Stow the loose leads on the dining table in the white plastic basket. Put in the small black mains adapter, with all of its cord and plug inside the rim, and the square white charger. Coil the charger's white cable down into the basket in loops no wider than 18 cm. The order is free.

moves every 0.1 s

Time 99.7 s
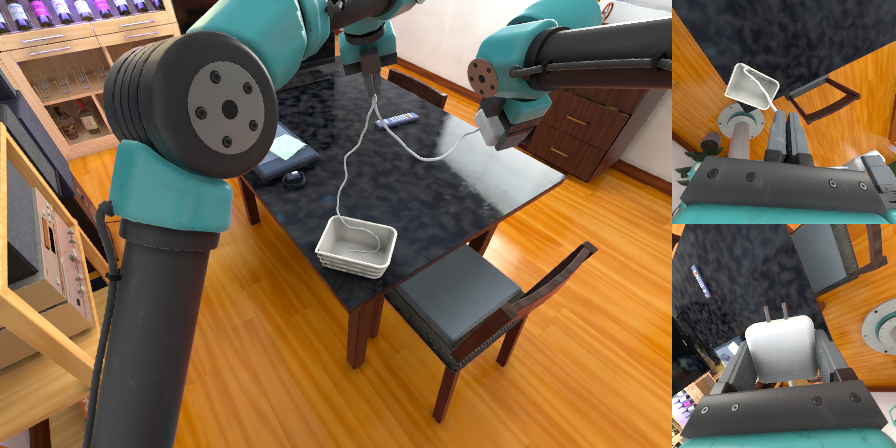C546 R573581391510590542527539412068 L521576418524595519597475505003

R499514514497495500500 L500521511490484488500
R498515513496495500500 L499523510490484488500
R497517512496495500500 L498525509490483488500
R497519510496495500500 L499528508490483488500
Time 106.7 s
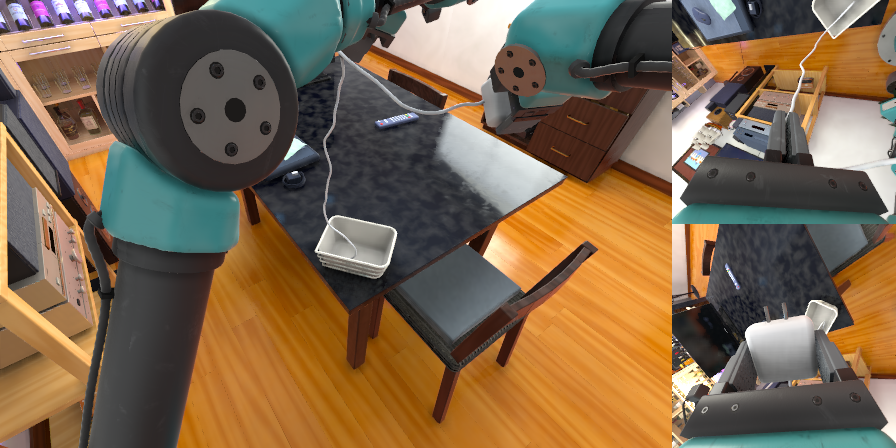C546 R562560371504581558510558419068 L507553401456586525515534407003

hold
hold
hold
hold
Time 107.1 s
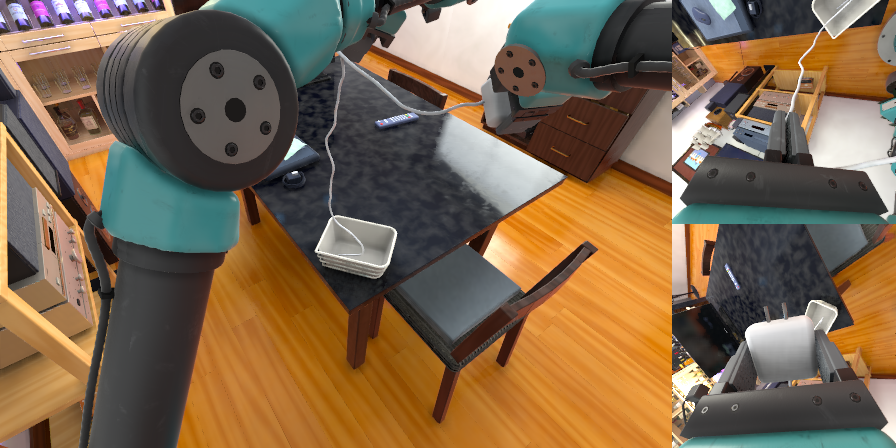C546 R562560371504581558510558419068 L507553401456587525515534407003

hold
hold
hold
hold
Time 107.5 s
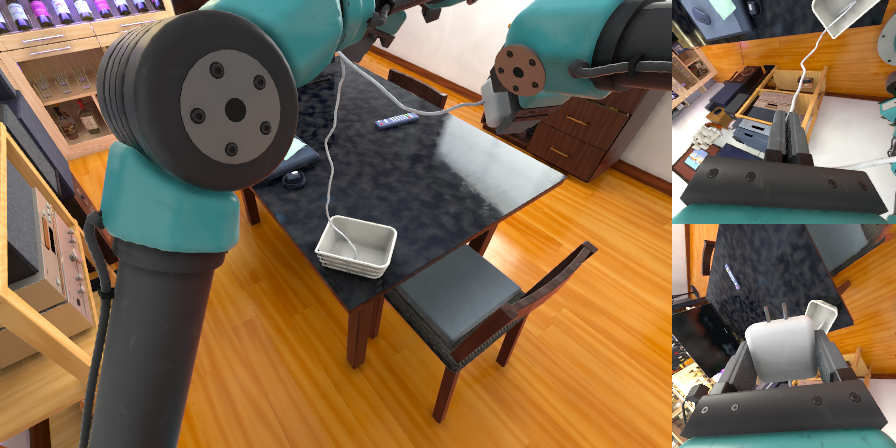C546 R562560371504581558510558419068 L507553401456587525515534407003

hold
hold
R503505498499499500500 L505507500500508498500
R506512496 L511514501500515496500
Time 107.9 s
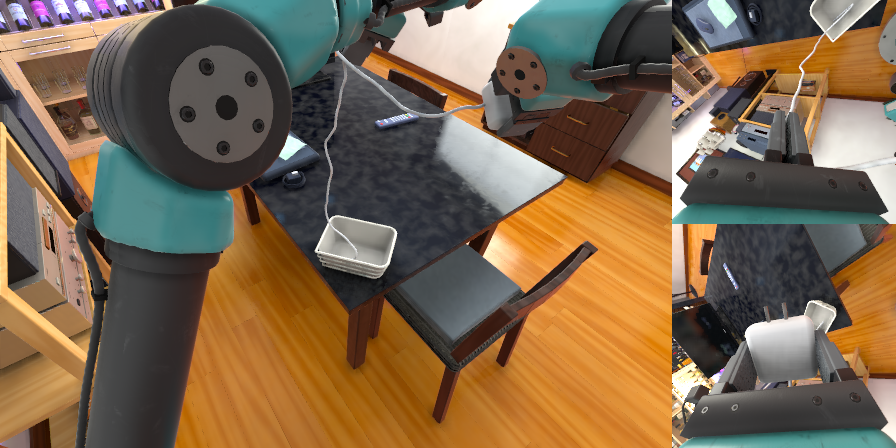C546 R563562370503582558510557419068 L509555401460587528508534406003

R508517498499498501500 L514519504501518496500
R509519501498498501500 L515522507501518496500
R508519504497498501500 L513521509502514496500
R507519507497497500500 L511521511502510496500
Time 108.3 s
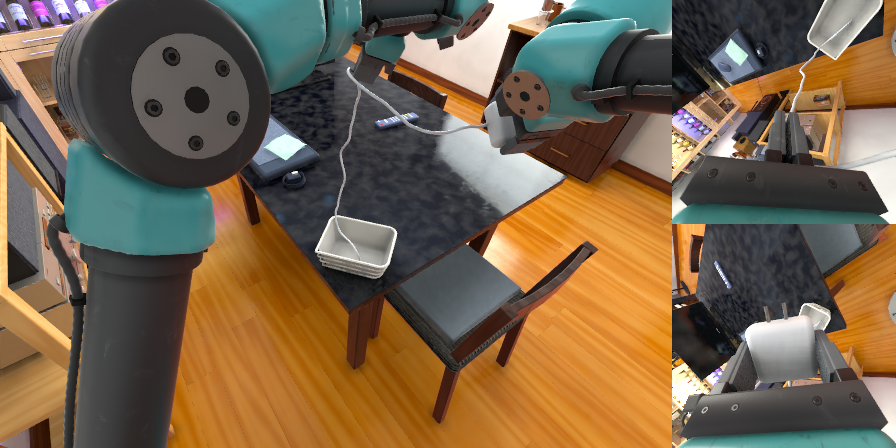C546 R567570371500584555512554417068 L515564404473588538488536407003

R506518508496497500500 L508520511502505497500
R504517508496497500500 L504518510503500498500
R500516508496497500500 L500518509502496499500
R497514507496497500500 L496516506500493499500
